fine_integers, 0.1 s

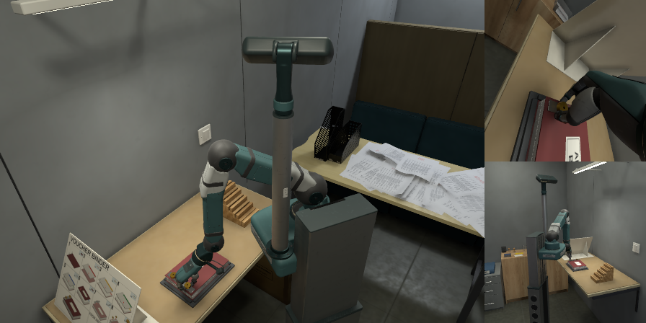R 133 463 65, 19 3 -98, -7 100 1, 10, tips 13 28 124, 16 62 125, 6 44 70. Base. Camera -770 537 1188, 79 -28 -54, -36 -93 -4
13320,46270,6508,-1084,29493,288,966,1270,2838,12445,1613,6208,12519,644,4398,6963,0,0,0

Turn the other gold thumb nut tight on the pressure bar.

13645,46256,6562,4113,31573,-58,0,1586,4300,12074,1742,4960,12144,644,4399,6663,7,0,-4
